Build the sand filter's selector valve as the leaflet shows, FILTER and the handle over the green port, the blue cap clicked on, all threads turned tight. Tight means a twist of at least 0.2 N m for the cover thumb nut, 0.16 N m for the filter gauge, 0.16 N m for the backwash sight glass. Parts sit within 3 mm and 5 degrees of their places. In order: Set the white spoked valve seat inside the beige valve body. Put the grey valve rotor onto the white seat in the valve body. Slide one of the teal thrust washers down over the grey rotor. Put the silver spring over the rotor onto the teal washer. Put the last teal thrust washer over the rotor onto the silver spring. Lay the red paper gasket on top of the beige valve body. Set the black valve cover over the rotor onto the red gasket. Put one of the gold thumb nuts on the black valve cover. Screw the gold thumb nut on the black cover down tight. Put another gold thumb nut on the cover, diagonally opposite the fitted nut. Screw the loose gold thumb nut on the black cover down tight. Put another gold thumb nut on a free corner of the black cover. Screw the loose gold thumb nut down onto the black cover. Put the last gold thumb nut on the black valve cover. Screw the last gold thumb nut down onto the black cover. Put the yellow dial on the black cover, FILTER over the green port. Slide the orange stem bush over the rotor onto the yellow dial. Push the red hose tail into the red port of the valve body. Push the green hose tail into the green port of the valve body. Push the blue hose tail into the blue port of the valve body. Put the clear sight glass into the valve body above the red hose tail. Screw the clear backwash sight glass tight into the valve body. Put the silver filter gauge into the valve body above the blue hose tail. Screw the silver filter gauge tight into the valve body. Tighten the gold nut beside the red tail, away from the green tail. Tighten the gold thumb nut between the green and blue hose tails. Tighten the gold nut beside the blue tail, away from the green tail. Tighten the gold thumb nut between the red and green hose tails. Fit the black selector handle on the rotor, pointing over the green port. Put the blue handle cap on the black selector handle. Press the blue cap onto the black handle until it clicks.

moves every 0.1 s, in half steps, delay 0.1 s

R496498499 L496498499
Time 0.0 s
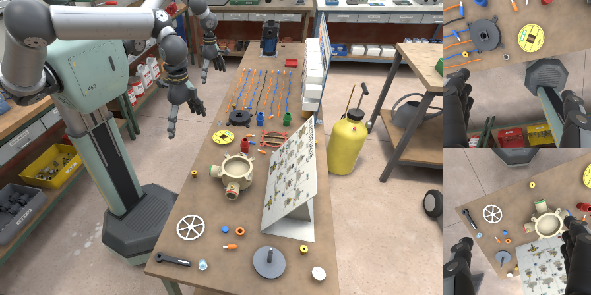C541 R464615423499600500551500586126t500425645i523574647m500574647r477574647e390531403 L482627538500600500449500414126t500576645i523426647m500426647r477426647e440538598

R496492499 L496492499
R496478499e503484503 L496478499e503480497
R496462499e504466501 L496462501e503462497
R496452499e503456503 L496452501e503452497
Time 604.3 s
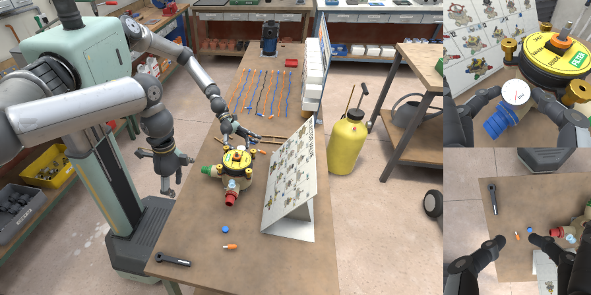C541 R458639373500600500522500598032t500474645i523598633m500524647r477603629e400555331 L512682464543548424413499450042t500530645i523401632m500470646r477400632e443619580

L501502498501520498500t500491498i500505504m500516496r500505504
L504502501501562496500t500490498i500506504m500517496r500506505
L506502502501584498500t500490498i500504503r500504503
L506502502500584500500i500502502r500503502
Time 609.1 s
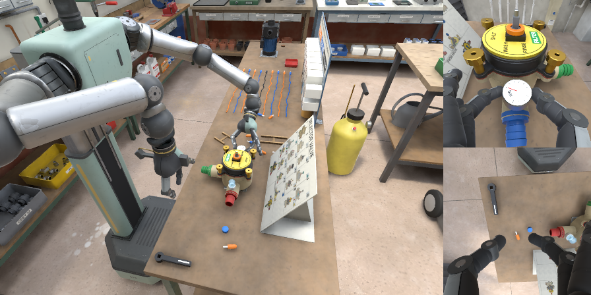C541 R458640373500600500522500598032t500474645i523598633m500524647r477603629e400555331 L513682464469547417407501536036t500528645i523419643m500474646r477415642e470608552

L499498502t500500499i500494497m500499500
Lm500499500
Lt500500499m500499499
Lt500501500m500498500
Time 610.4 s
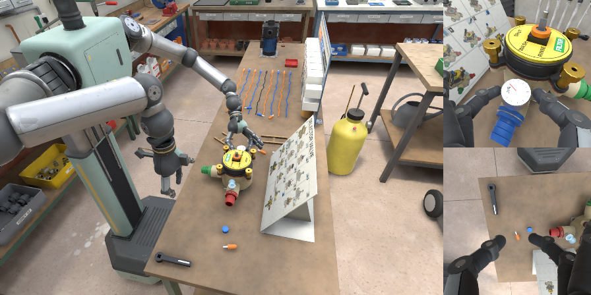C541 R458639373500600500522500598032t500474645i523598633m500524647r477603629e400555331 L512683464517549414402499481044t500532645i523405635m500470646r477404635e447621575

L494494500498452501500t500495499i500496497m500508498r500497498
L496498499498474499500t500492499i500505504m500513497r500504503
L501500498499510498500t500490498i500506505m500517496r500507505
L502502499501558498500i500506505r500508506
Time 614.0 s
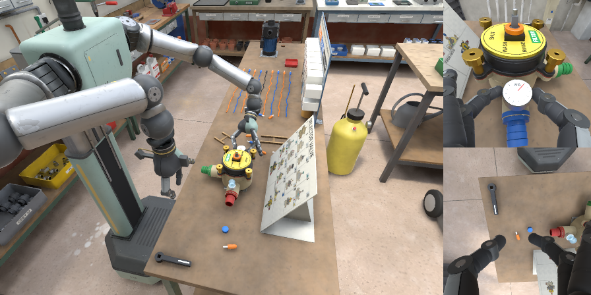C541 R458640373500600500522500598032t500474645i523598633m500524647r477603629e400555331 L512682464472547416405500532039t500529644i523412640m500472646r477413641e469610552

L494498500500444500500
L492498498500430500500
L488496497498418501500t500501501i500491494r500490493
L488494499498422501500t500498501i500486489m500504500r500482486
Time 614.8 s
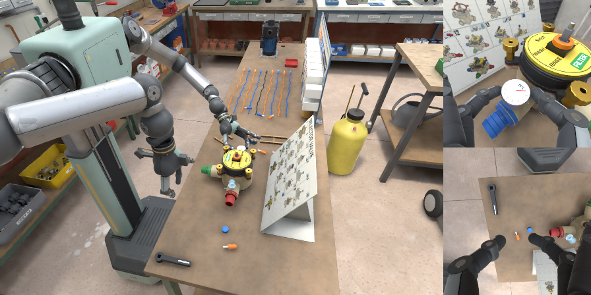C541 R458639373500600500522500598032t500474645i523598633m500524647r477603629e400555331 L512682465545548425414498448040t500528645i523402633m500471647r477402634e435629578

L506502502501570496500t500490498i500505504m500517496r500505504
L507502504501586498500i500503502r500504503
L507500504500578500500i500502501r500504503
L506500502500570500500i500502501m500516496
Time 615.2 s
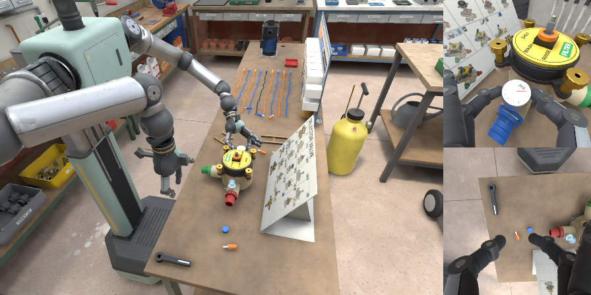C541 R458639374500600500522500598032t500474645i523598633m500524647r477603629e400555331 L512682464515548413401500483036t500527644i523409639m500473646r477407637e447623574

L504502501502564501500i500504502
L504500501502554499500i500505503m500515496r500502501
L504498501502544499500t500492498i500504502m500512497r500501500e578434374
L503496503502526499500t500497499i500499500m500504499r500499500
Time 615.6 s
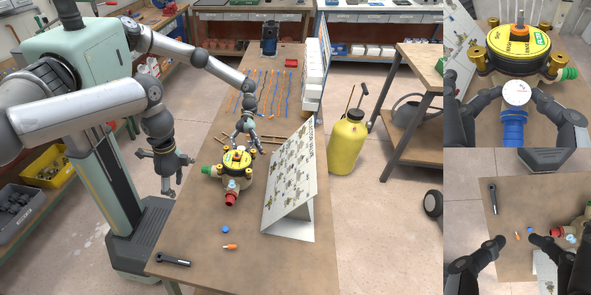C541 R458640373500600500522500598032t500474645i523598633m500524647r477603629e400555331 L512682464474547415404501529036t500527645i523413641m500473646r477411640e468612553

Lt500501500i500496498m500499500
L499498504501502498500
Li500499499
Lt500500499m500499500
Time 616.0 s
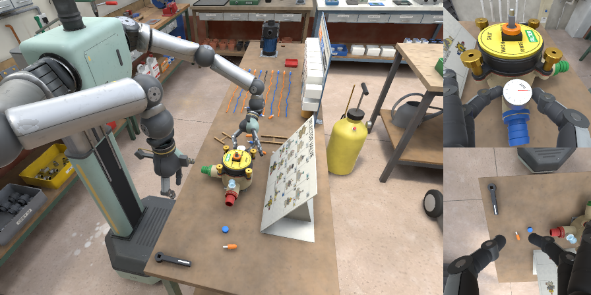C541 R458640373500600500522500598032t500474645i523598633m500524647r477603629e400555331 L513682464465547419408501540039t500529645i523410640m500472646r477410639e473606543

Lt500502500m500498500
Li500500499m500497500
L496498499t500502500i500500499m500499500
Lt500501500i500500499
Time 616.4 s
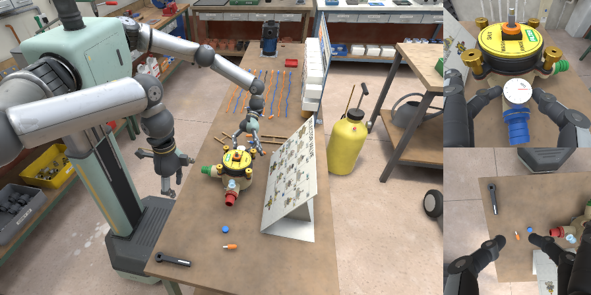C541 R458640373500600500522500598032t500474645i523598633m500524647r477603629e400555331 L513682464465548419408501540042t500531645i523415643m500471646r477410639e473606543

L494498498i500499499
Li500490493r500497498
Li500488492r500492494
Li500482487m500499500r500490492
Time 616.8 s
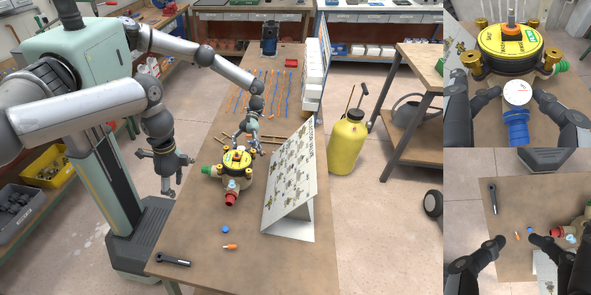C541 R458639373500600500522500598032t500474645i523598633m500524647r477603629e400555331 L513682464465548419408501540044t500531645i523419645m500470646r477410639e473606543

Li500484488r500491493
L492500500499490502500t500501500i500488491r500494495
L488502499499472502500r500496497
L491500504500456500500i500495496e428558609
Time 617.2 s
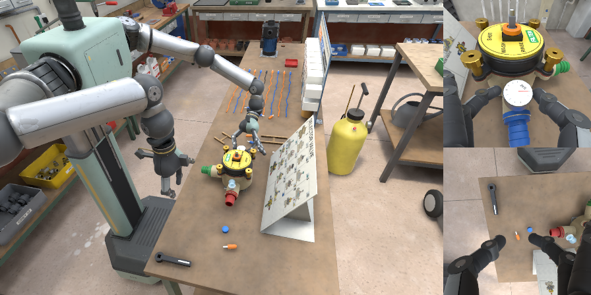C541 R458640373500600500522500598032t500474645i523598633m500524647r477603629e400555331 L513682464467547418407500538044t500532645i523406637m500470646r477399631e472607545

L494494507500450500500i500496496r500498498e420552603
L493494504498446501500r500499499
L492498500498436501500i500496497
L490498497498424501500i500496497
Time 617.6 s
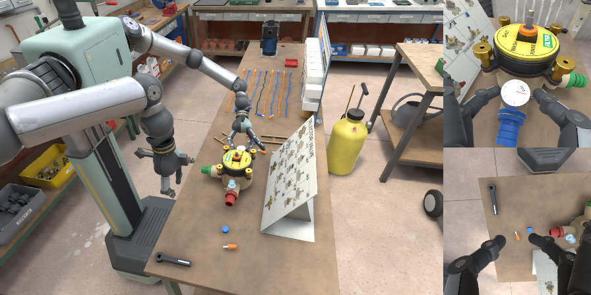C541 R458639374500600500522500598032t500474645i523598633m500524647r477603629e400555331 L512682464496548412400500505045t500532645i523405635m500469646r477398630e455619567

L490496497498424501500t500497500i500493494m500503500
L490496499498434501500t500495500m500500501e432536524
L492498498500454500500t500498500i500496496m500500501
L494500498500478500500t500498499i500498498m500505499r500501501
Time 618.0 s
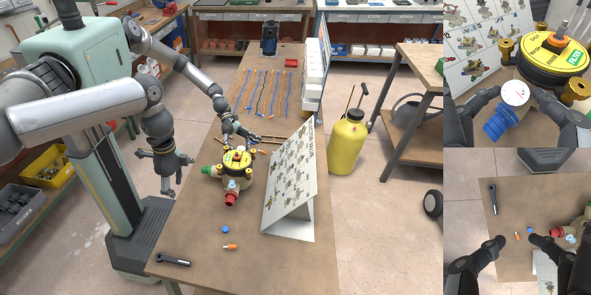C541 R458639373500600500522500598032t500474645i523598633m500524647r477603629e400555331 L512682464539548422411498454043t500531645i523400632m500470647r477398629e436628578

L501502498500516500500t500495499i500501500m500512497r500504503
L506504502501562498500t500491498i500504503m500518495r500506505
L507502504501586498500t500492498i500505504r500506505
L505498503501580498500t500491498i500505503m500517496r500506505
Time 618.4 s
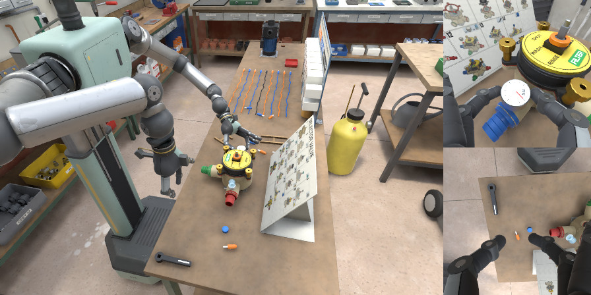C541 R458639373500600500522500598032t500474645i523598633m500524647r477603629e400555331 L512682464531548418407499464037t500527644i523404635m500472646r477401632e439627577

L503498503501570498500t500490498i500503502r500506505
L502500501500564500500i500502501r500507505
L502498501502556501500r500506504
L504498501502546499500t500492498m500514497r500503502e586430374
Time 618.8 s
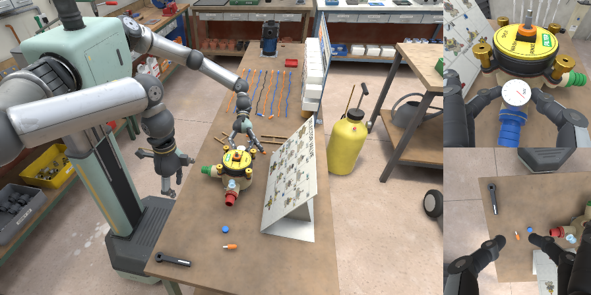C541 R458639373500600500522500598032t500474645i523598633m500524647r477603629e400555331 L512682464484547413402500518036t500527644i523413641m500473646r477407638e461617560

L503496503502530499500t500497499i500498499m500506499r500498499
Lt500501500m500500499r500496497
L493500502500488500500m500499500r500497498
L489500501500466500500m500498500
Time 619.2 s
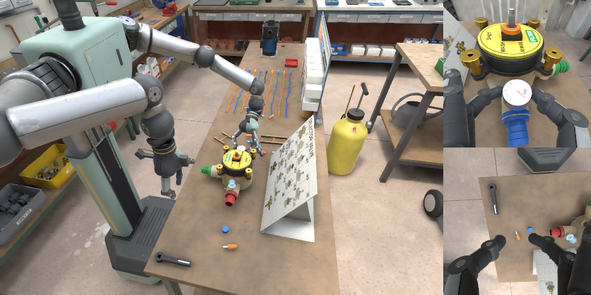C541 R458640373500600500522500598032t500474645i523598633m500524647r477603629e400555331 L513682464465547419408500540038t500529645i523414642m500473646r477409638e473607543

L490500506500454500500t500500499e423562612
L495496505498450499500t500502500m500498500e419552597
L492496500498446501500t500502500
L490498497499432502500
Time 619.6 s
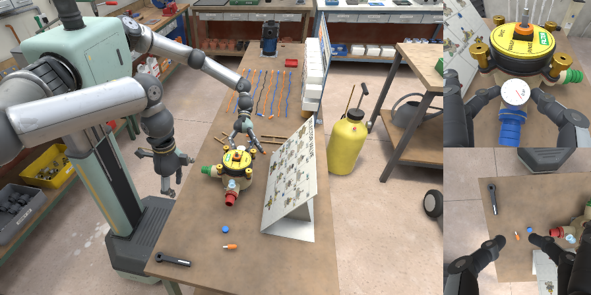C541 R458639374500600500522500598032t500474645i523598633m500524647r477603629e400555331 L512682465489548413401500512041t500529644i523412641m500470647r477407637e458618564

L488498497499420502500i500495496m500501500r500494495
L490494497498424501500i500485488m500501500r500490492
L492494500498438501500t500497500i500486489m500506499r500492493
L494496500498460501500t500493499i500491493m500512498r500500499
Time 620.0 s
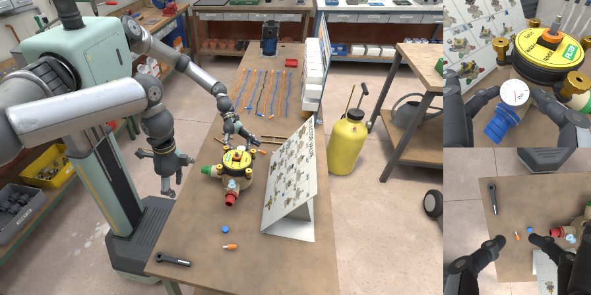C541 R458639373500600500522500598032t500474645i523598633m500524647r477603629e400555331 L511682464532548419407499462043t500530644i523410639m500469647r477403634e438628576

L496498499498482499500t500489498i500500499m500517496r500506505
L501500498499522498500i500505504e528486497
L504502499501566498500t500490497i500505504m500518495r500506505
L508500502501584498500t500491498i500503502r500507505
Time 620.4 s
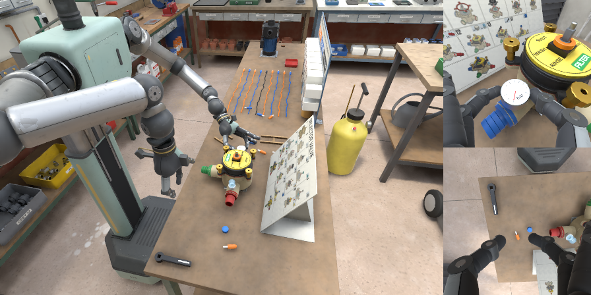C541 R458640373500600500522500598032t500474645i523598633m500524647r477603629e400555331 L512682464541548423412499452036t500526644i523406637m500471646r477403634e434630577

L508500502500578500500i500503502r500507505
L506500502500570500500r500507504
L504500499502566501500i500503502m500516496r500505503
L502500499502556499500
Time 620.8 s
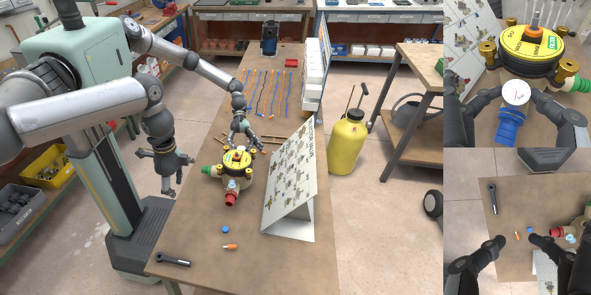C541 R458639373500600500522500598032t500474645i523598633m500524647r477603629e400555331 L512682465494547412400500507036t500526644i523410639m500472646r477411640e456620565

L502498501502546499500t500492498m500513497r500503502
L502496501502528499500t500497499i500499500m500505499r500501500
Lt500501500i500498499m500500501r500499499
L492500500500486500500m500499500e480518544
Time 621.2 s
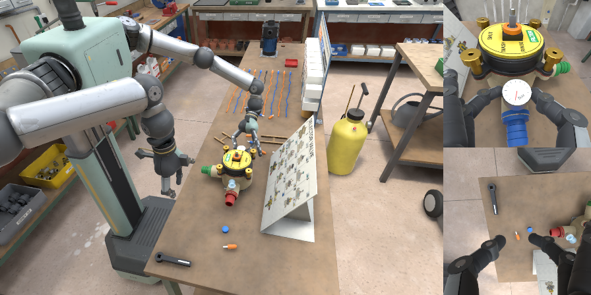C541 R458640373500600500522500598032t500474645i523598633m500524647r477603629e400555331 L513682464466547419408501539037t500527645i523412641m500473646r477415642e472608543

L489500501498466501500m500498500e445548599
L493498504498456501500t500500499
L495496505500454500500t500501500m500498500
L494496500500450500500t500502500
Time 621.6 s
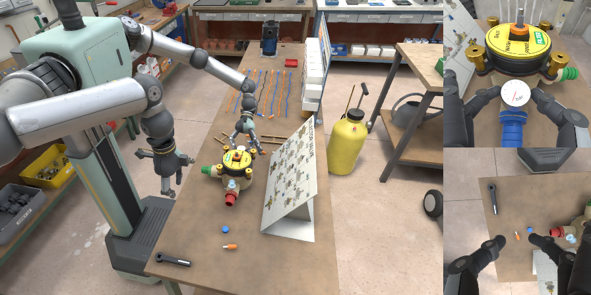C541 R458639373500600500522500598032t500474645i523598633m500524647r477603629e400555331 L512682464482547414402500521040t500528645i523411640m500470646r477414641e463616558

L490498497499436502500m500499499
L488498497498424501500t500501501i500494496m500501500r500492495
L488496499498424501500t500498500i500487489m500504500r500484488
L492494500498436501500r500485489e431536519
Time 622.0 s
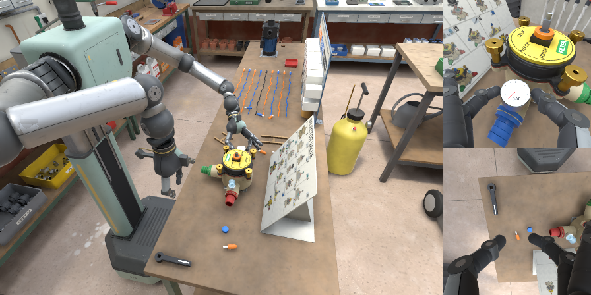C541 R458640373500600500522500598032t500474645i523598633m500524647r477603629e400555331 L512683464521548415403499476043t500529645i523410639m500469646r477412640e442627574

L494498498498456501500i500491492m500504499r500491493
Lt500495499i500496497m500509498r500501501
L501502498501520498500t500492498i500501501m500514496r500506505
L504502501501562496500t500491498i500504503m500515496r500506505
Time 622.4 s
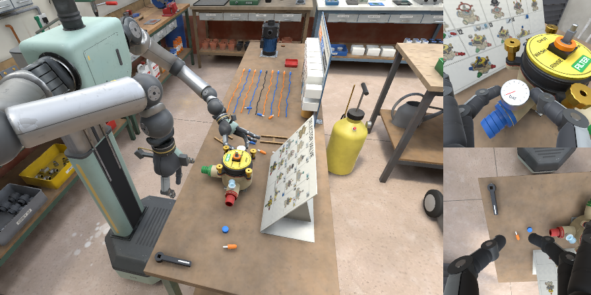C541 R458639373500600500522500598032t500474645i523598633m500524647r477603629e400555331 L512682464546548425416498446039t500527644i523402634m500471646r477399630e432632577

L505502503501582498500t500490498i500507505m500517496r500506505
L505500503500578500500i500507505r500506505
L506500502502570501500i500506504r500507505
L504502501502564499500t500490497i500507504m500515496
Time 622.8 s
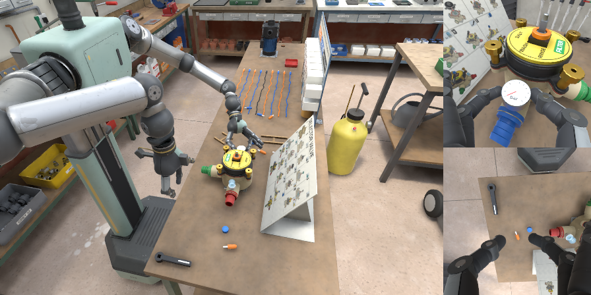C541 R458639374500600500522500598032t500474645i523598633m500524647r477603629e400555331 L512682464506547412400500493036t500526645i523408638m500473646r477405636e449624570

L502500501502556499500
L502500501502548499500t500490497i500504502m500513497r500503502e589426372
L504496501502532499500t500496499i500499500m500506499r500501500
L503496503t500501500i500496498m500501500r500499499
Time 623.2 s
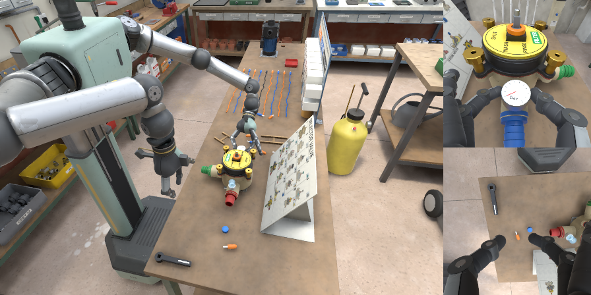C541 R458640373500600500522500598032t500474645i523598633m500524647r477603629e400555331 L512682464470546417406501534036t500526644i523415642m500472646r477411640e470611548

Lm500499500
Lt500499500
Lt500500499m500498500
Lt500501500m500498500
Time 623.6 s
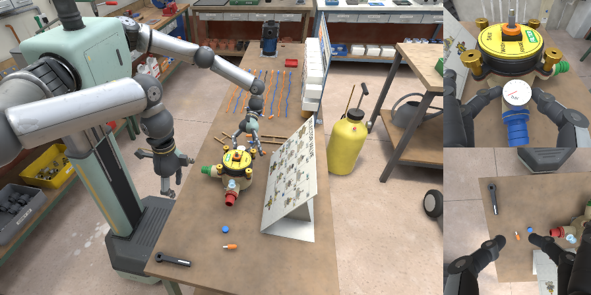C541 R458639373500600500522500598032t500474645i523598633m500524647r477603629e400555331 L513682464466547419408501539039t500529645i523411640m500472646r477411639e473607542

Lm500498500
Lt500501500m500499500
Lm500501500
L495498503
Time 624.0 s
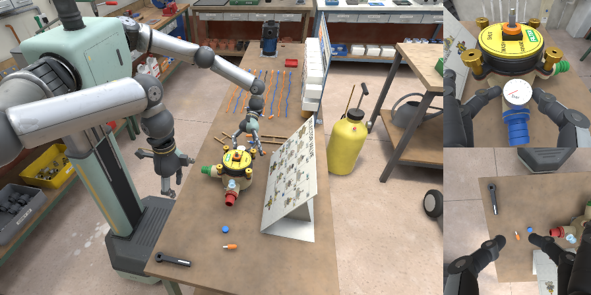C541 R458640373500600500522500598032t500474645i523598633m500524647r477603629e400555331 L513682464466547419408501539043t500530645i523411640m500470646r477410639e473607542

hold
Li500498499r500498499
Lt500501500i500493495m500499500r500493495
Lt500502500i500492494r500490493
L494500500500496500500i500495496r500491493
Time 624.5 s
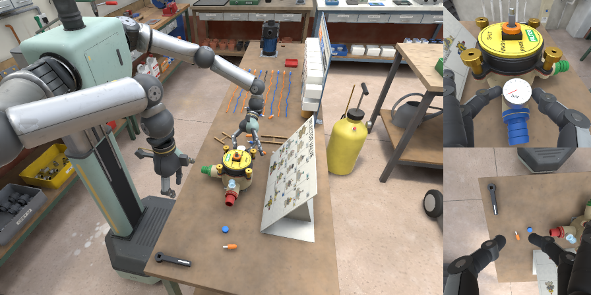C541 R458639373500600500522500598032t500474645i523598633m500524647r477603629e400555331 L513682464466547419408501539042t500530645i523408638m500471646r477408638e473607542

L490502497499480502500i500496496m500499501r500493494
L490500499499466502500
L493496504498458499500i500496496
L495494503498456499500i500495496r500498498
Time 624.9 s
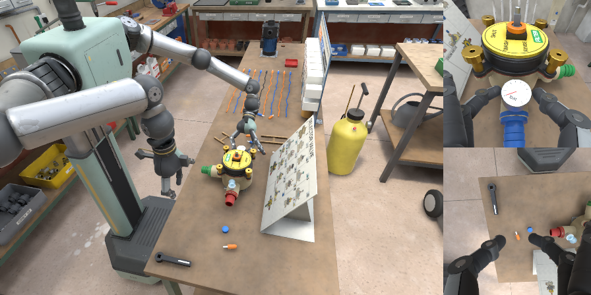C541 R458640373500600500522500598032t500474645i523598633m500524647r477603629e400555331 L512683464476548415404499527045t500532645i523406636m500469647r477399631e466614553

L494498500498452499500r500499499
L492498498500440500500e407546571
L488498497499426502500e395548564
L488494497498426501500t500497500i500494494m500504500e405544541
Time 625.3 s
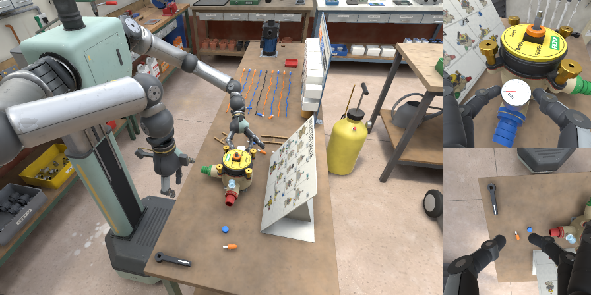C541 R458639373500600500522500598032t500474645i523598633m500524647r477603629e400555331 L512683464508548413400500491045t500532645i523404635m500469647r477398629e447625570

L490496497498438501500t500499500m500503499e428538516
L492500498498456501500t500495499i500496496m500508498r500502502
L494502498498478499500t500492498i500499500m500514496r500505504
L501502498501514498500t500490497i500503502m500517495r500506505
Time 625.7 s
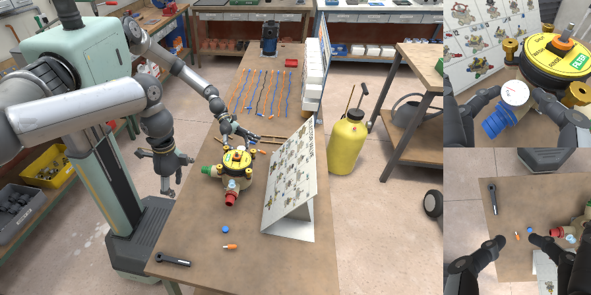C541 R458639373500600500522500598032t500474645i523598633m500524647r477603629e400555331 L512682465545548425415498448043t500531645i523402633m500470647r477398629e431633576

L502504499501560496500t500492498i500505504r500506505
L506504502501584498500t500491498i500506505m500517495r500506505
L505502503500580500500i500507505m500517496r500507505
L504502501502566501500r500507505
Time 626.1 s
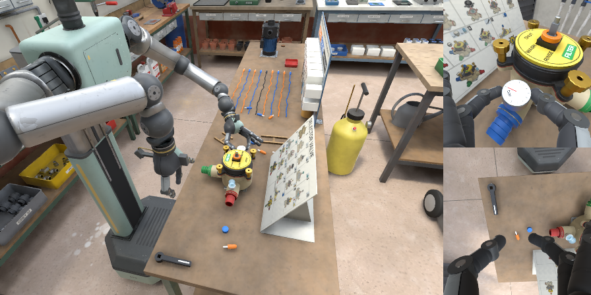C541 R458639374500600500522500598032t500474645i523598633m500524647r477603629e400555331 L512682465519547414402500478036t500527644i523406637m500473646r477404635e442628573

L502502501502564499500m500516496r500507504
L502502501502558499500i500504502r500507504
L502500501502548499500m500515496r500506504
L502498501502532499500t500496499i500501500m500507498r500501501
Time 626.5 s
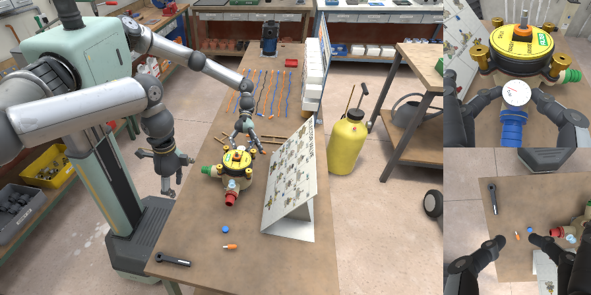C541 R458639373500600500522500598032t500474645i523598633m500524647r477603629e400555331 L512682464479547414403500524036t500527644i523412640m500473646r477413640e464616555

L501498502t500500499i500497499m500501500r500496498
L496500501501494498500t500501500m500499500
L489502501500474500500m500498500
L491500504500462500500m500498500e431558598
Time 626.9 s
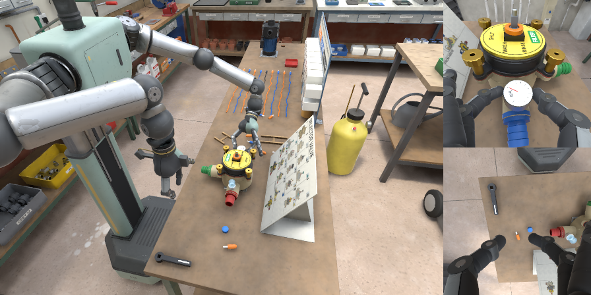C541 R458640373500600500522500598032t500474645i523598633m500524647r477603629e400555331 L513682464469547417406501535039t500530644i523411640m500473646r477412640e470611545

L493496504500458500500t500501500m500499500
L494496500498456499500t500501500
L492500498498446501500
L491498496499432502500
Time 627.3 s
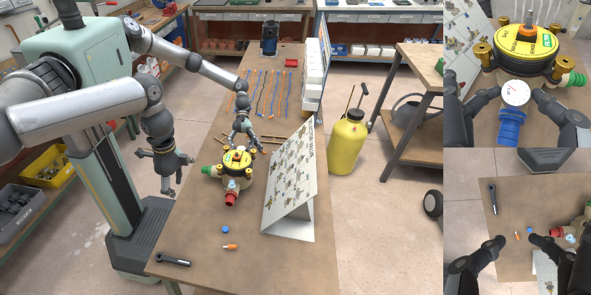C541 R458639374500600500522500598032t500474645i523598633m500524647r477603629e400555331 L512682465494548412400500506042t500530644i523411640m500470646r477411640e454623564

L488496497499426502500t500500501i500486489m500501501r500487490
L488494499498432501500t500501501m500500501
L490496497498446501500t500497500i500490491m500506499r500490492
L495500497498468501500t500493499i500499499m500512497r500499499e467520500
